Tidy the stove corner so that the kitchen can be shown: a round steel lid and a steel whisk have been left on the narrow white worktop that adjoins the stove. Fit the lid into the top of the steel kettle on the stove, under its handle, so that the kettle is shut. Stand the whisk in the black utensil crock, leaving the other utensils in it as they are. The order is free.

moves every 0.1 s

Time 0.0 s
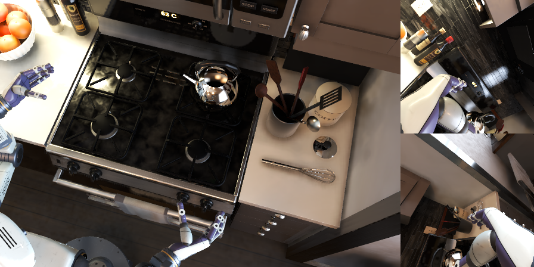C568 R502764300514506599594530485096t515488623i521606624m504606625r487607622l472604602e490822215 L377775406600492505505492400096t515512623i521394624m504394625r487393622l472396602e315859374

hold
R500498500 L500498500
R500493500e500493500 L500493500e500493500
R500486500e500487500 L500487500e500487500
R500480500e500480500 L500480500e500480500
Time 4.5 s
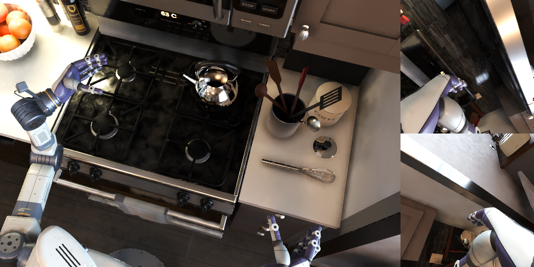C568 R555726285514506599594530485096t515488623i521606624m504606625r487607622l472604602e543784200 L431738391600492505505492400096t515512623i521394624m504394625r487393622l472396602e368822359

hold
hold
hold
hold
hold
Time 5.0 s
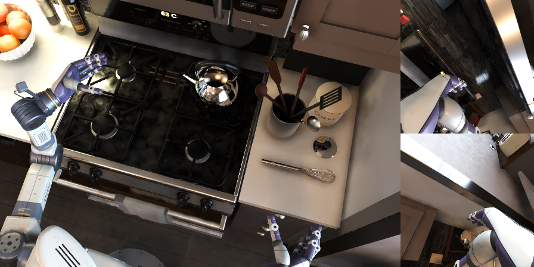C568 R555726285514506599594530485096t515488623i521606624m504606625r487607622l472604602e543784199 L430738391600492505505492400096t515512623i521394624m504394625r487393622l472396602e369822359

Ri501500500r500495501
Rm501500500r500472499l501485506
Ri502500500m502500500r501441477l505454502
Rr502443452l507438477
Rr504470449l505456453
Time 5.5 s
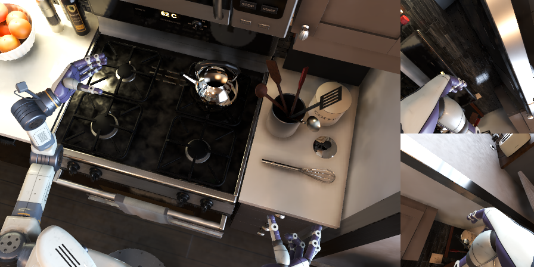C568 R555726285514506599594530485096t515488623i523605624m506606625r490541585l477544591e543784199 L430738391600492505505492400096t515512623i521394624m504394625r487393622l472396602e369822359

Rl502485461
Rl500500480
hold
R501502501t500509501i500488501m500491500l501500497
R504507505499500500500t500512501i500485501m500488500
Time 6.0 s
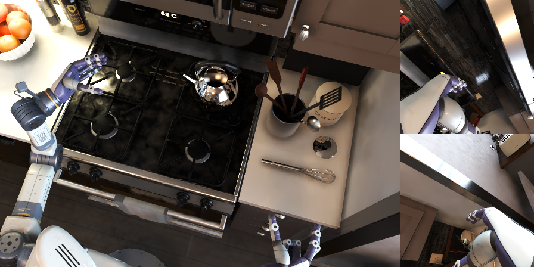C568 R555727285514506599594530485091t515493624i523597626m506601625r490541567l478539560e543785200 L430738391600492505505492400096t515512623i521394624m504394625r487393622l472396602e369822359

R508513511497499499500t500514501i500487500m500488500
R512520517496498499500t500512500i501489500m500488500
R516527521495498498500t500512500i501489500m500488500
R520534525494498498500t500511500i500495500m500488500
R523538529493498498500t500504500i500496500m500495500
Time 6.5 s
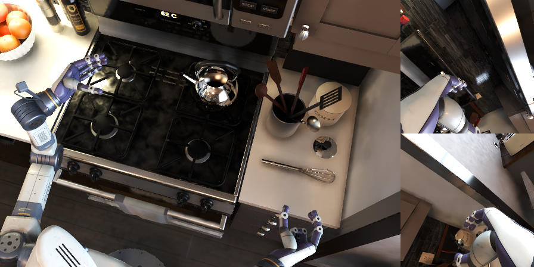C568 R563740295511514598595526485054t515512624i524582625m506581625r490541567l479539560e545791201 L430738391600492505505491400096t515512623i521394624m504394625r487393622l472396602e369822359

R524540531492497498500t500503500m501496500
R524541531492497497500t500504500i500496500r500500499
R525542531492498497500t500501500i500499500
R524542531493498498500
R525542532493497498500t500499500
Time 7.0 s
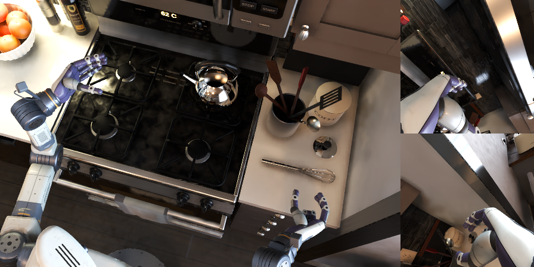C568 R575761311507526596597520487050t515514624i524579625m507579625r490540566l479539559e544791200 L430738391600492505505492400096t515512623i521394624m504394625r487393622l472396602e369822359

R525542532492497497500
R525541532492498497500
R524541532492498497500
R525541533492498498500
R525542532492498498500
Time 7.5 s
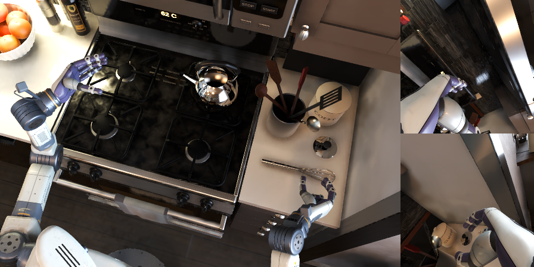C568 R587782327504539592598514490050t515514624i524579625m507579625r490540566l479539559e549791208 L430738391600492505505492400096t515512623i521394624m504394625r487393622l472396602e369822359

R525542532493497498500
R524541531493497497500
R524540532493498497500
R524541532492498497500
R524541533492498497500
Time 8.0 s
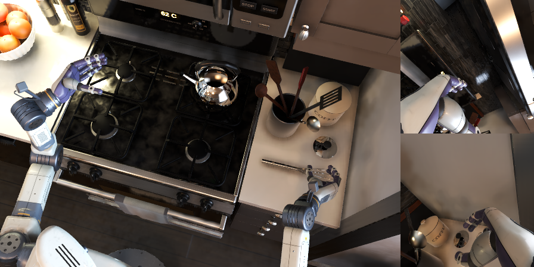C568 R599803343501551586599509493050t515514624i524579625m507579625r490540566l479539559e555795222 L430738391600492505505492400096t515512623i521394624m504394625r487393622l472396602e369822359

R525541532492498498500
R525540532493498498500
R529539530492497497500
R534535525489496496500
R536530521488496496500
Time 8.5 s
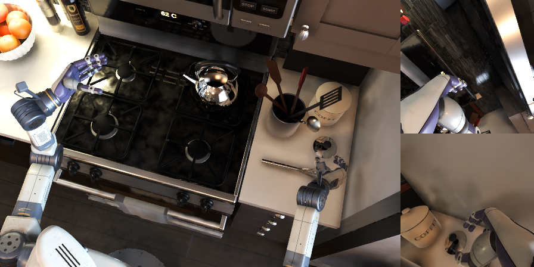C568 R614823357499564577600503499050t515514624i524579625m507579625r490540566l479539559e558804242 L430738391600492505505491400096t515512623i521394624m504394625r487393622l472396602e369822359

R529525520491497496500
R518520519494499497500
R509515516e498504523
R504509511
R501504505
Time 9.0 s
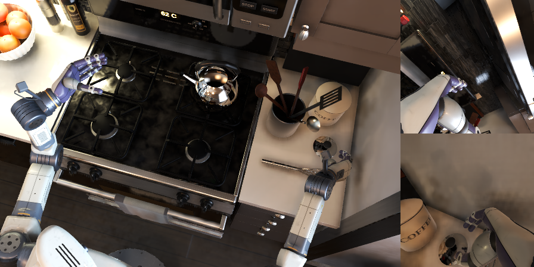C568 R621832364500570572600500501050t515514624i524579625m507579625r490540566l479539559e558808256 L430738391600492505505491400096t515512623i521394624m504394625r487393622l472396602e369822359

hold
hold
R500500500
R500501501
R501505505500497500500
R502510511500495500500
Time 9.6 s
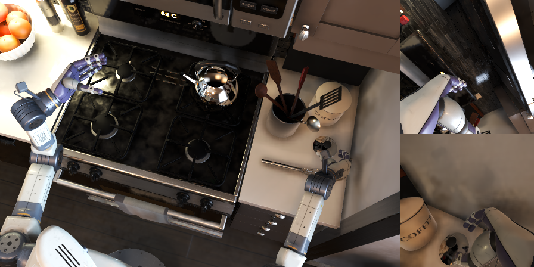C568 R621833366498570572600500503050t515514624i524579625m507579625r490540566l479539559e557808257 L430737391600492505505492400096t515512623i521394624m504394625r487393622l472396602e369822359

R503515518500493500500
R503519522500491500500
R503518521500492500500
R502516518500494500500
R501512514
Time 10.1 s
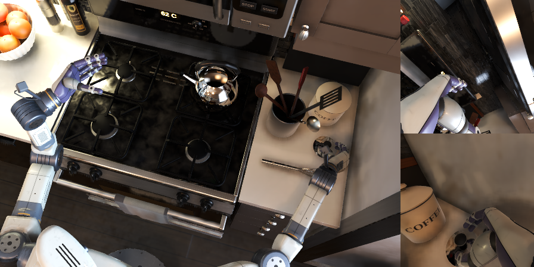C568 R622842375489570571599500515050t515514624i524579625m507579625r490540566l479539559e555812269 L430738391600492505505491400096t515512623i521394624m504394625r487393622l472396602e369822359

R501510511
R501506507
hold
hold
Rt500504500i500496500m500496500
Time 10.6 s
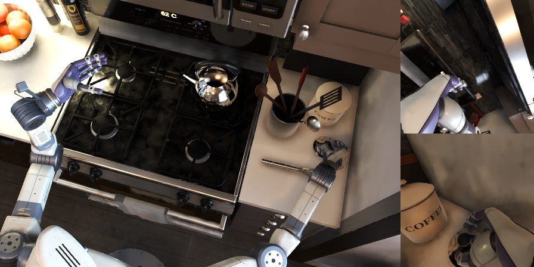C568 R622844378489570571599500515050t515514624i524579625m507579625r490540566l479539559e553813273 L430738391600492505505492400096t515512623i521394624m504394625r487393622l472396602e369822359

Rt500505500i500495500m500495500
Rt500505500i500495500m500495500
Rt500505500i500495500m500495500
Rt500504500i500495500m500495500
Rt500504500i500495500m500495500
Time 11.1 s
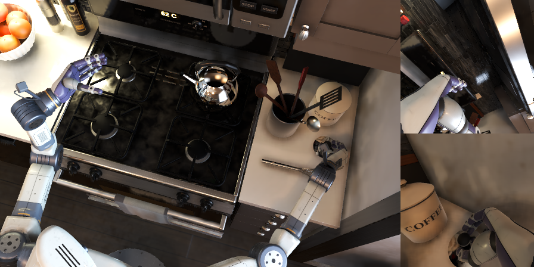C568 R622844378489570571599500515034t515521625i524570626m507570625r490540566l479539559e553813273 L430738391600492505505492400096t515512623i521394624m504394625r487393622l472396602e369822359

Rt500504500i500495500m500495500
Rt500505500i500495500m500495500
Rt500505500i500494500m500495500
Rt500505500i500497500m500495500
Rt500501500m500499500
Rt500508498i499496498m499497498
Rt501514496i499493498m499494497r500500497l500500497
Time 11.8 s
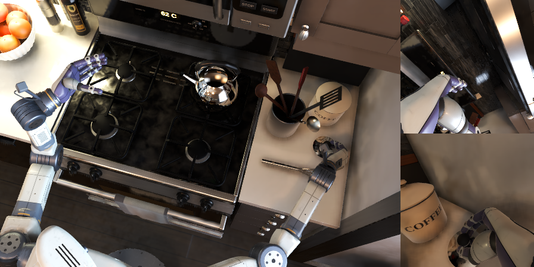C568 R622844378489570571599500515024t515526625i524565626m506564626r490540566l479539559e553813273 L430738391600492505505492400096t515512623i521394624m504394625r487393622l472396602e369822359

Rt501519494i498491497m499492496l501500497
Rr500500497
R500493500t501513497i499492498m500494498r500500497l501501498
R499484500t502511497l500500498
R490476498r500500497l500500498
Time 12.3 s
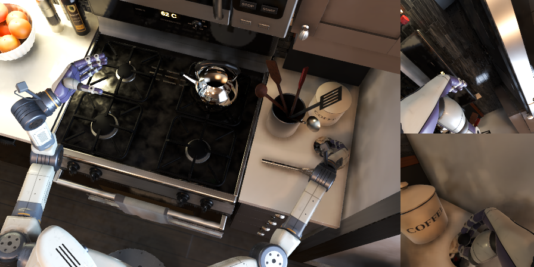C568 R622841378489570571599500515021t515528624i524564625m506564625r490540561l479540555e553812273 L431738391600492505505491400096t515512623i521394624m504394625r487393622l472396602e369822359

R477475494501502500500t501512497r500500497l500500498
R463477490500503500500
R454481488500503500500t501514496m500493497r500501497l500501498
R448482488500503500500t501516496i498492498m500492497e507490467
R446483489500503501500t501517495
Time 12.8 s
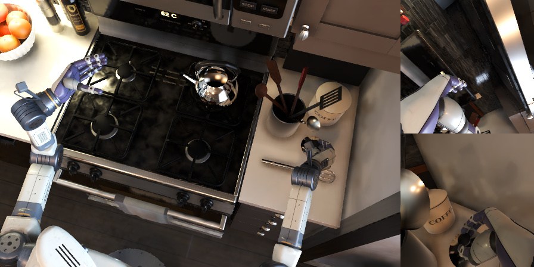C568 R604831373493569572599499510021t515528624i524563625m506564625r490541557l479540552e557808257 L430738391600492505504492400096t515512623i521394624m504394625r487393622l472396602e369822359

R445482490500503501500r499501499l500501499
R446483493500503501500i498491497
R445483498500503500500r499502499l500501499
R446483504499503500500
R446483510499503501500
